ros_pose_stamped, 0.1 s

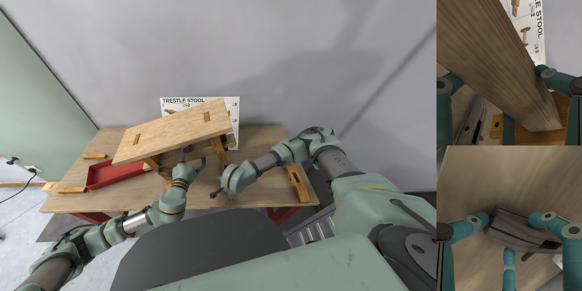R 408 -135 30, 37 -5 -93, 92 -12 37, 60, tips 0 -39 147, 32 19 147, -32 19 147. L 511 9 173, 93 -33 -15, 23 21 95, 72, tips 0 45 147, 37 -23 147, -37 -22 147. Base. Camera 105 -17 669, 65 -14 -75, -22 -98 0
right_pose: {position: {x: 0.4078, y: -0.1354, z: 0.0302}, orientation: {x: 0.738, y: 0.647, z: 0.125, w: 0.144}}
right_gripper: {position: 0.0595}
right_thumb: {thumb_x: 0.0000, thumb_y: -0.0386, thumb_z: 0.1468}
right_index: {index_x: 0.0324, index_y: 0.0187, index_z: 0.1467}
right_middle: {middle_x: -0.0322, middle_y: 0.0187, middle_z: 0.1467}
left_pose: {position: {x: 0.5112, y: 0.0093, z: 0.1727}, orientation: {x: 0.552, y: 0.520, z: 0.301, w: 0.579}}
left_gripper: {position: 0.0718}
left_thumb: {thumb_x: 0.0000, thumb_y: 0.0446, thumb_z: 0.1469}
left_index: {index_x: 0.0374, index_y: -0.0228, index_z: 0.1466}
left_middle: {middle_x: -0.0371, middle_y: -0.0220, middle_z: 0.1470}
base: {forward: 0.0000, left: 0.0000, turn_left: 0.000}

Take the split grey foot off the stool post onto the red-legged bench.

right_pose: {position: {x: 0.4091, y: -0.1359, z: 0.0277}, orientation: {x: 0.738, y: 0.647, z: 0.126, w: 0.144}}
right_gripper: {position: 0.0508}
right_thumb: {thumb_x: 0.0000, thumb_y: -0.0337, thumb_z: 0.1468}
right_index: {index_x: 0.0282, index_y: 0.0161, index_z: 0.1468}
right_middle: {middle_x: -0.0280, middle_y: 0.0161, middle_z: 0.1468}
left_pose: {position: {x: 0.5102, y: 0.0089, z: 0.1756}, orientation: {x: 0.552, y: 0.522, z: 0.298, w: 0.579}}
left_gripper: {position: 0.0573}
left_thumb: {thumb_x: 0.0000, thumb_y: 0.0192, thumb_z: 0.1404}
left_index: {index_x: 0.0240, index_y: -0.0013, index_z: 0.1412}
left_middle: {middle_x: -0.0371, middle_y: 0.0019, middle_z: 0.1425}
base: {forward: -0.0001, left: -0.0002, turn_left: 0.000}
